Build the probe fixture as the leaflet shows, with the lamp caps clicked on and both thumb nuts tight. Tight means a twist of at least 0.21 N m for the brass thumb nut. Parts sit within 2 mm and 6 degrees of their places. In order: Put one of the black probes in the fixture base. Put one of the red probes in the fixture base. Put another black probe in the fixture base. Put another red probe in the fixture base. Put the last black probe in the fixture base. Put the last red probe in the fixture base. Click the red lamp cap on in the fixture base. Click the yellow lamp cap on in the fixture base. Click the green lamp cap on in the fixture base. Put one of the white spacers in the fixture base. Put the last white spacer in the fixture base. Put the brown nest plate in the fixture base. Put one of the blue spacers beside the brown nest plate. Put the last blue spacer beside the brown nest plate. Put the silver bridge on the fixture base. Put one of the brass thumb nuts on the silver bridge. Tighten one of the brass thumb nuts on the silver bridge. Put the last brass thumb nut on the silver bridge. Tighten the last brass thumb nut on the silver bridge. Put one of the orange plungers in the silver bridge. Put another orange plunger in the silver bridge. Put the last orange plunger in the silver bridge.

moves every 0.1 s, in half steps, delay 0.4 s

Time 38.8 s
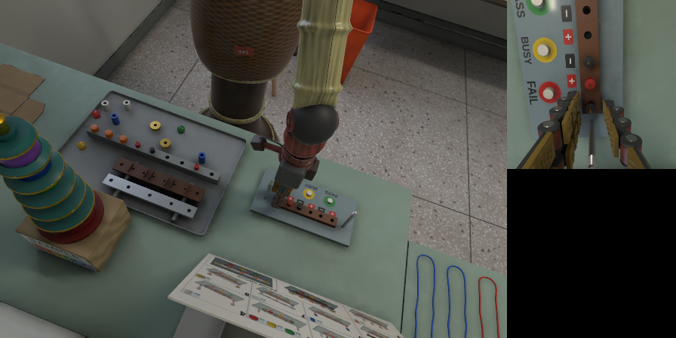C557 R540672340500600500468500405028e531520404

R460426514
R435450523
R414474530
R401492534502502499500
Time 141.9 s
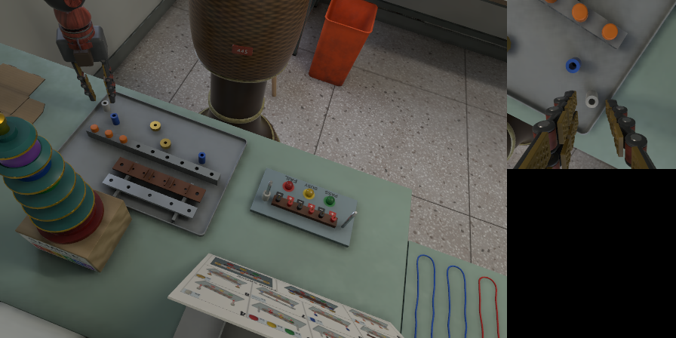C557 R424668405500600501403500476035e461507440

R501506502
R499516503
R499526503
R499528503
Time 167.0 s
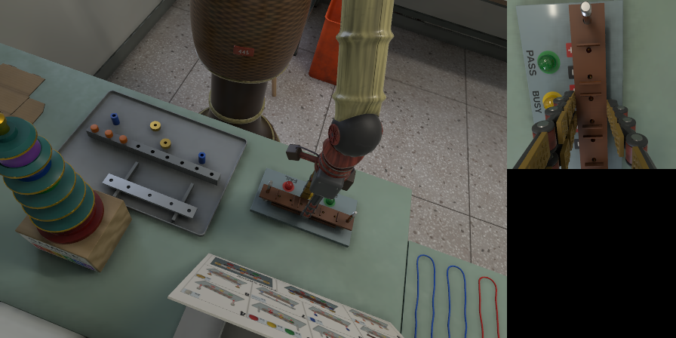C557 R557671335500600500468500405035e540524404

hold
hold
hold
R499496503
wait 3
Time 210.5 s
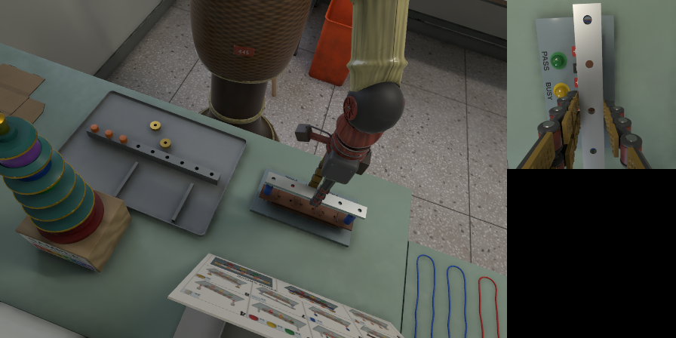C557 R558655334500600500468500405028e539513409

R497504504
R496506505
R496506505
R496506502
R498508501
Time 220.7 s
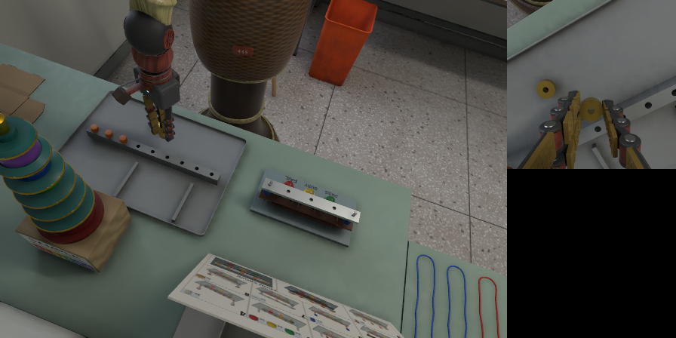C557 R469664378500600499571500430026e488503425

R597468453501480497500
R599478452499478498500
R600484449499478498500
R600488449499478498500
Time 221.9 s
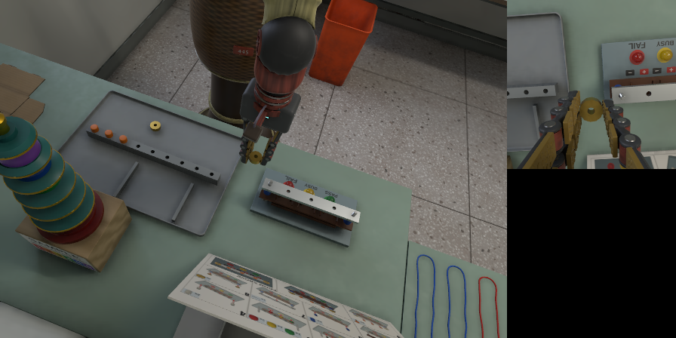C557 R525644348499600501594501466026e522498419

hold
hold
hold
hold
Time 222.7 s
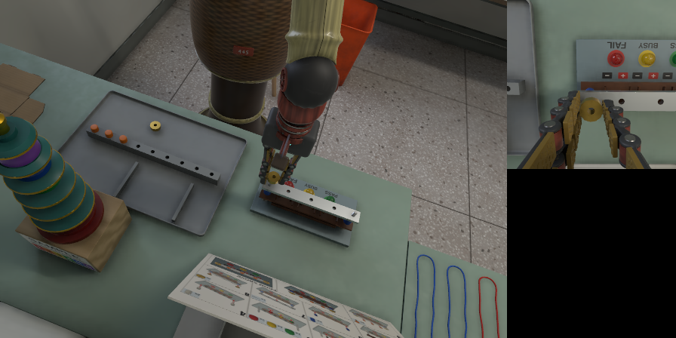C557 R534653343500600501596500472026e527506413

R496496502
hold
hold
R497498504
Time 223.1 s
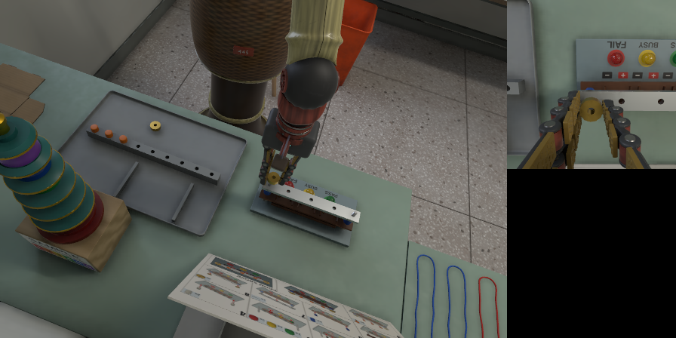C557 R534653343500600501596500472026e526506413

R496504502
R495506503
R496508502
R497508504
R499506503
R497508504
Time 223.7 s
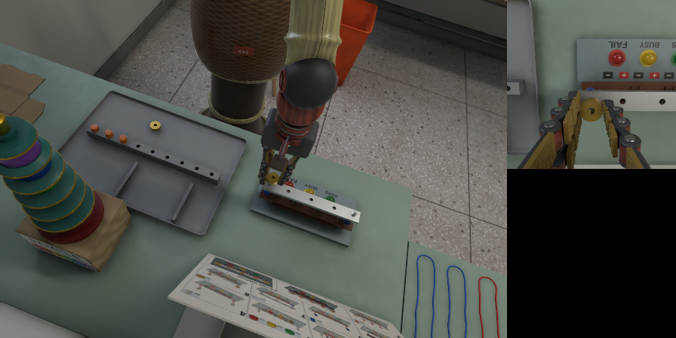C557 R533654343500600501596500472026e526507413

R498504501
R499502503
R496502502
R496504502
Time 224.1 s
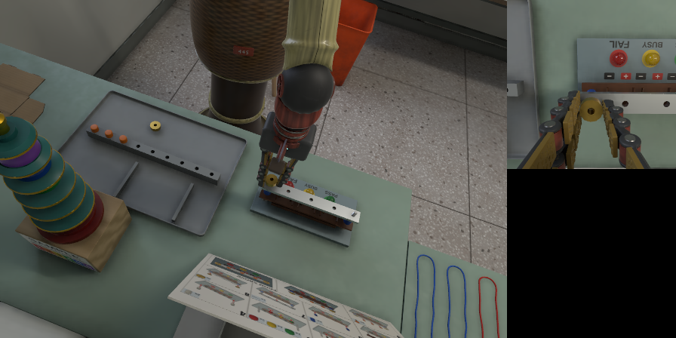C557 R533657343500600501596500472026e526508412

R496506502
R498496501
hold
hold
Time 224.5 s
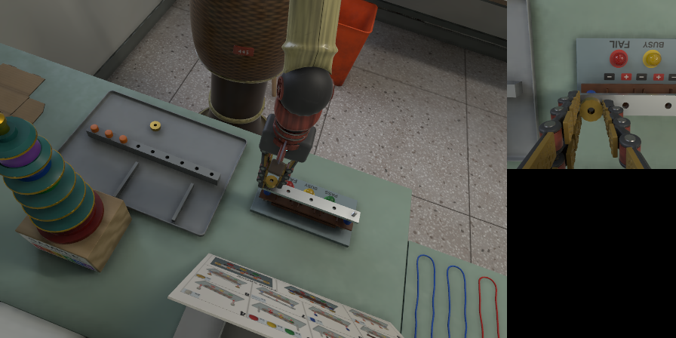C557 R533658343500600501596500472026e526509411

hold
hold
hold
R496498502498548501500
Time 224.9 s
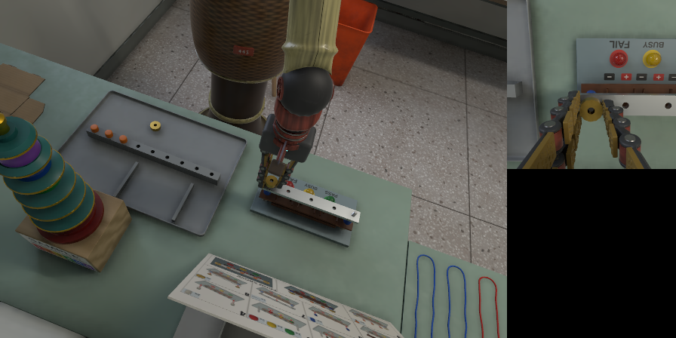C557 R533658343500600501596500472026e526509411

R496498502498596501500
R496498502498614501500
R496498502500616500500
R496498502500616500500
R496498502501616502500
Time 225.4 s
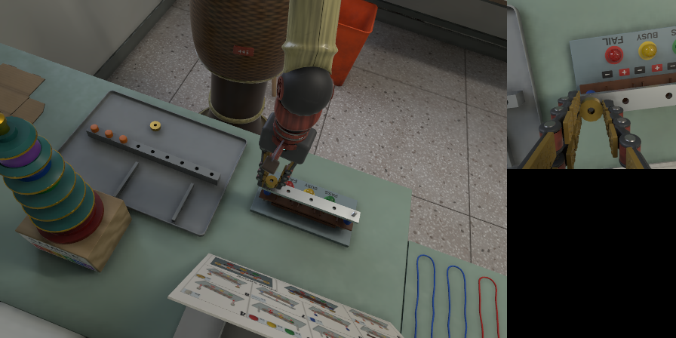C557 R533658343500600500587500450026e526509411

R496498502501616502500
R496498502500616500500
R496498502500616500500
R496498502501616502500
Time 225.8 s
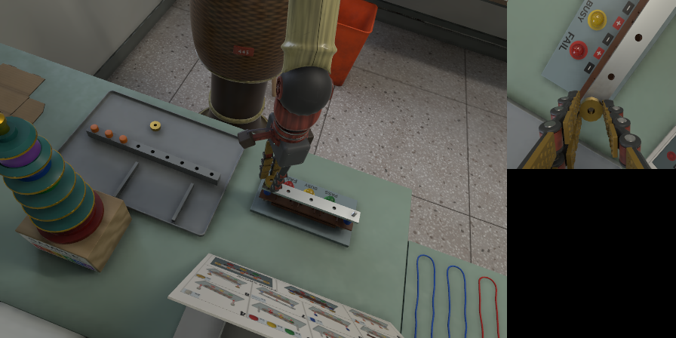C557 R533658343500600500518500402026e526509411

R496498502501616502500
R496498502500616500500
R496498502498616501500
R496498502499614503500
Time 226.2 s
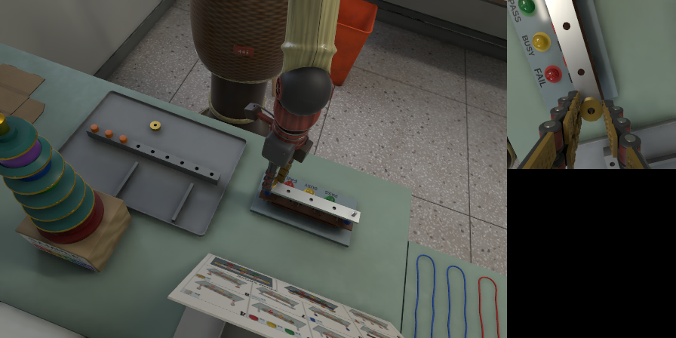C557 R533658342500600500437500422026e526509411

R497498504498614501500
R497498504498616501500
R496498502500616500500
R496498502500614500500
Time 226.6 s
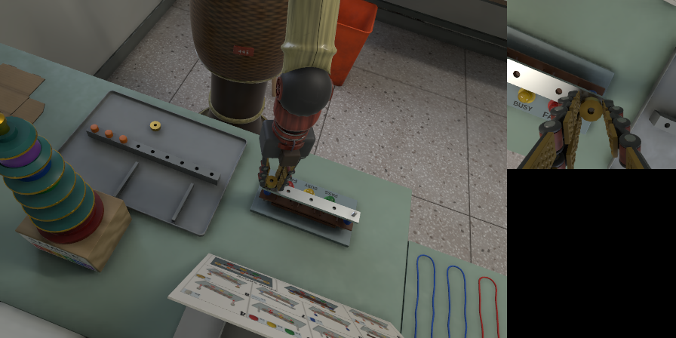C557 R533658343500600500400500498026e526509411

R497498504501614502500
R497498504501614502500
R497498504501616502500
R496498502501616502500
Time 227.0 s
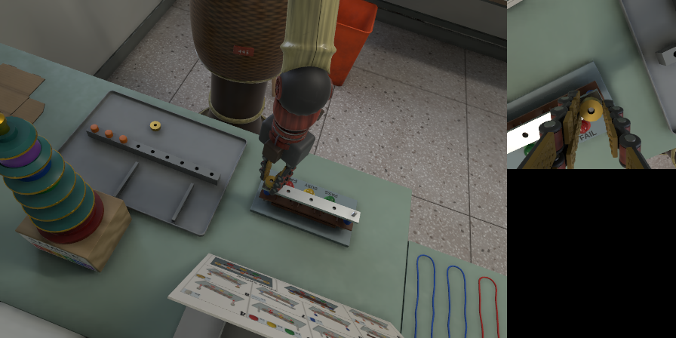C557 R533658343500600500434500575026e526509411

R496498502501614502500
R498498501500614500500
R498498501500616500500
R498498501501608502500
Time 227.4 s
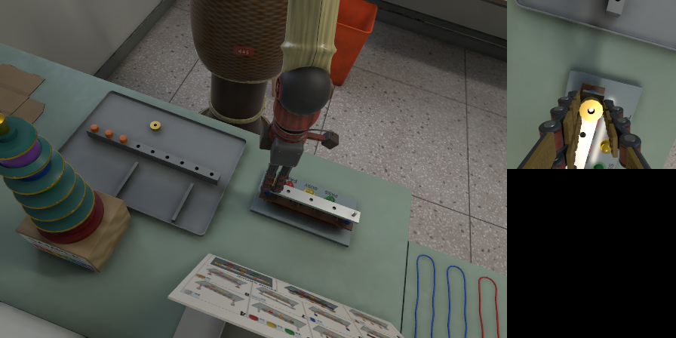C557 R533658343500600500515500599026e526509411

R496498502501566502500
R496498502498524501500
R496498502498504501500
hold
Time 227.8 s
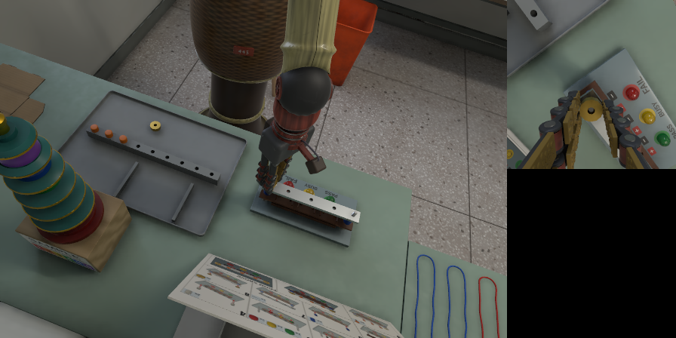C557 R533658343500600500589500545026e526509411

R499496503500500500500
hold
hold
hold
R496496502500498500510
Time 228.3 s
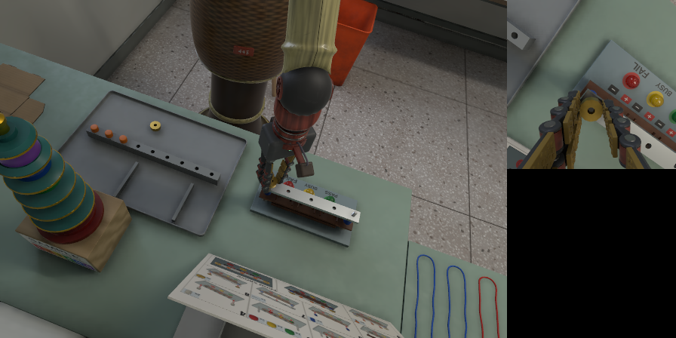C557 R533658343500600500594500535026e526509411

R496498502500496500500
R496498502500496500500
R496498502500488500500
R496498502500450500500
R498496501500408500500
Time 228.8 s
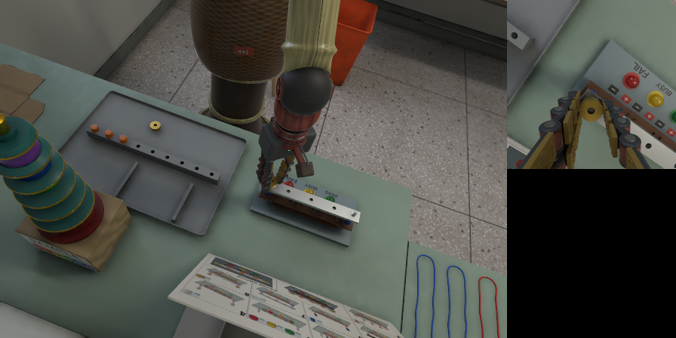C557 R533658343500600500594500535026e526509411

R501496502500388500500
R499496503499384498500
R497496504499384498500
R496494502500384500500
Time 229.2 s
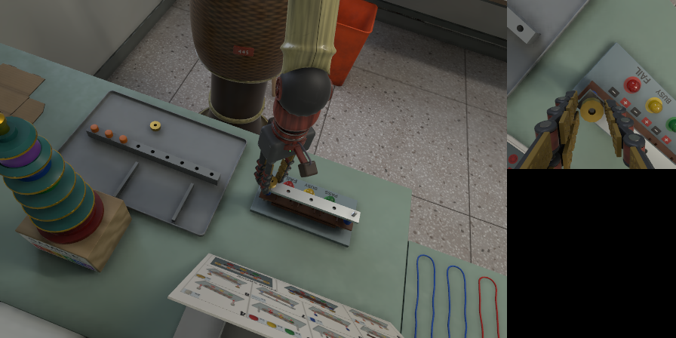C557 R533658343500600500586500551035e526509411

R498496501500384500500
R498496501502386499500
R499496503502386499500
R498496501499384498500
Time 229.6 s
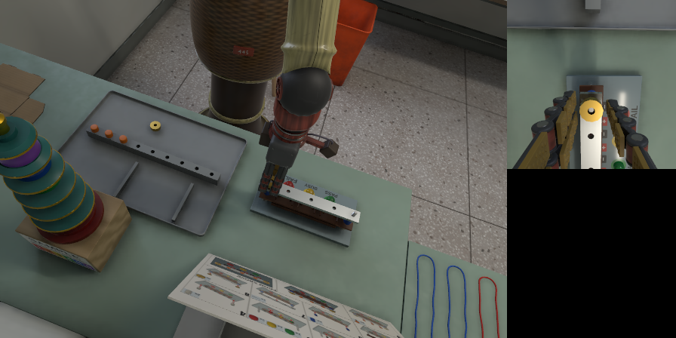C557 R533658343500600500517500598036e526509411

R497498504499384498500
R497496504500384500500
R499496503500384500500
R498496501499386498500
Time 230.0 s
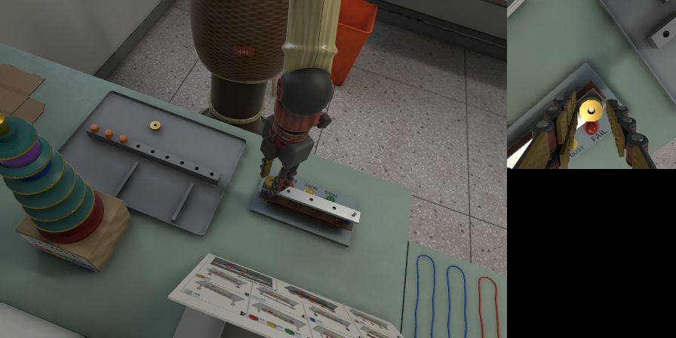C557 R533658343500600501436499577036e526509411

R498498501499386498500
R498496501500384500500
R499496503500384500500
R499496503500384500500
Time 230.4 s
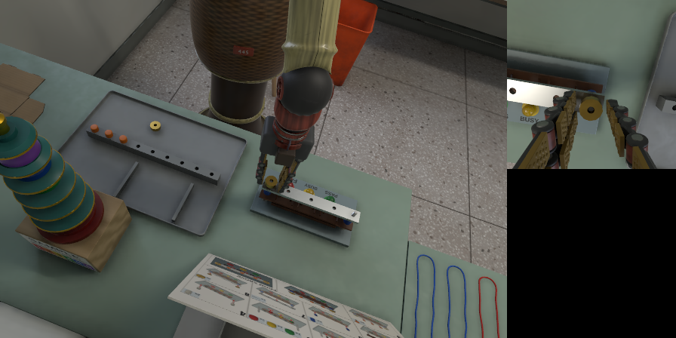C557 R533658343500600500400500500036e526509411

R497498504500384500500
R498496501500384500500
R498496501499386498500
R498496501499386498500
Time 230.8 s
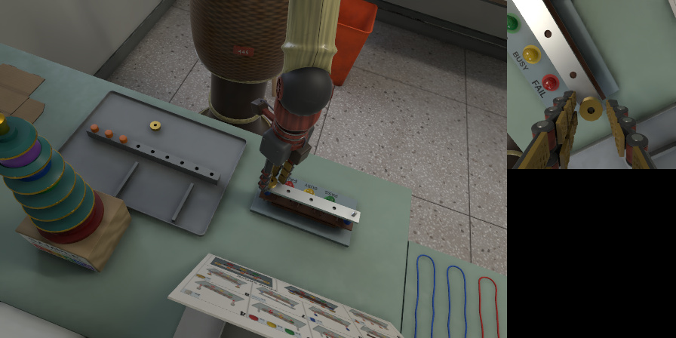C557 R533658343500600500436500423036e526509411

R497498504500384500500
R499496503500384500500
R499496503500384500500
R499496503500392500500
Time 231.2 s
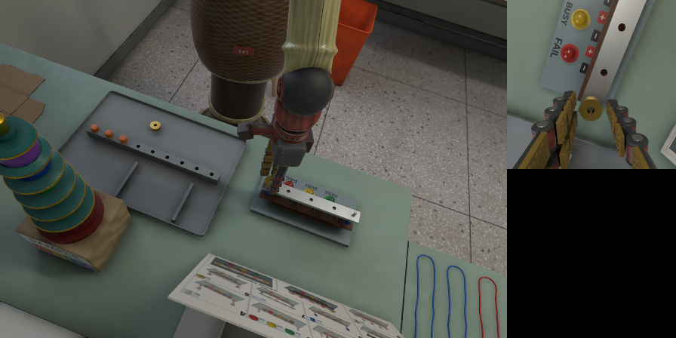C557 R533658342500600500517500402036e526509411

R497496504500434500500
R496496502499476498500
hold
hold
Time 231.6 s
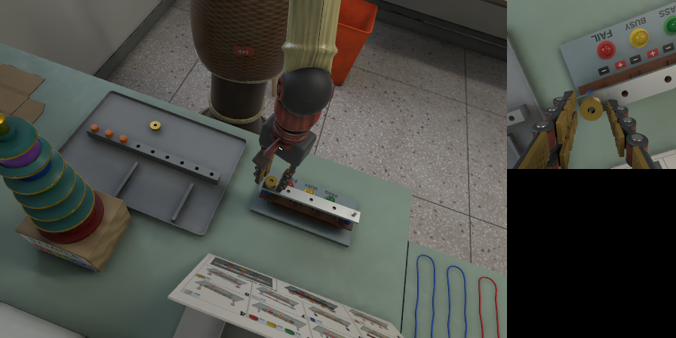C557 R533658343500600500587500450036e526509411

hold
hold
R499496503
R500496504
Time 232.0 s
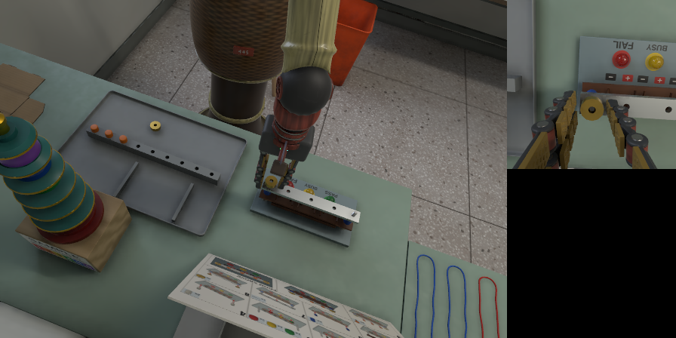C557 R533658343500600500598500479036e526509411

hold
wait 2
R498496501500502500478
hold
R498496501500502500500
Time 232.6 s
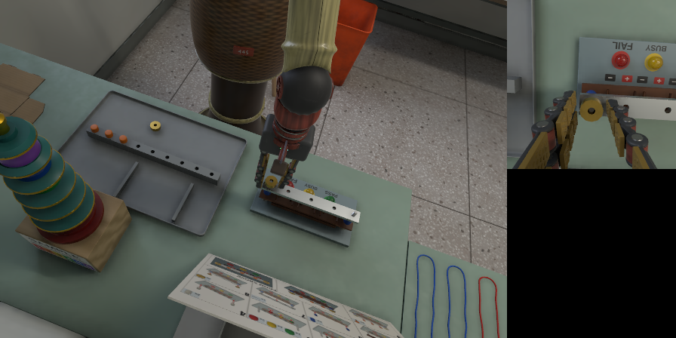C557 R533658343500600500598500478036e526509412

R496496502500504500500
hold
R497496504500510500500
R497496504500550500500
R497498504500592500500
